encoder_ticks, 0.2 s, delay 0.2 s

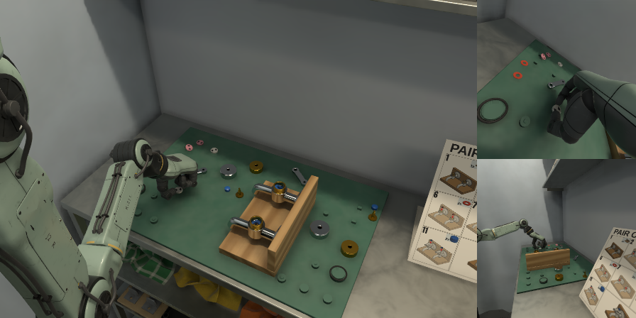R joints -33 -4 108 -20 -72 33, 496 208 23, 0 0 -100, 100 1 0, 8, tips 22 37 129, 24 73 131, 8 54 76, -14 51 68. Torso joints 755. Base. Camera 7 -443 841, 56 49 -66, 64 -77 -3
1676,1998,3271,1822,1233,2426,8,22,37,129,24,73,131,8,54,76,-14,51,68,755,0,0,2048

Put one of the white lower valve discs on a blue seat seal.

1693,1998,3329,1836,1183,2383,0,23,43,126,25,67,128,8,54,76,-14,51,68,755,0,0,2048
